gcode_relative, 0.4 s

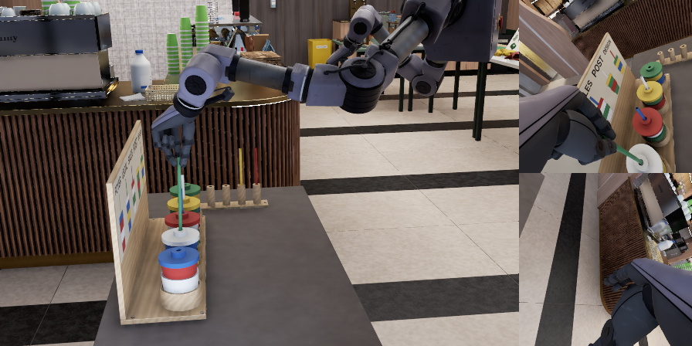R 420 -300 335, -12 -29 -95, 99 -8 -10, 96, tips 15 -12 123, 26 105 124, 5 106 125, -16 106 122, -40 102 103. L 505 629 299, 0 0 -100, -94 35 0, 1, tips 15 -39 125, 21 -53 126, 5 -56 125, -11 -40 64, -27 -37 58. Base. Camera -201 1726 670, 40 -86 -30, -91 -42 -2

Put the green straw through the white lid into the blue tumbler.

T2 G91 G1 X0.4 Y0.9 Z-15.2 A0.0 B0.0 C0.0 S0.0
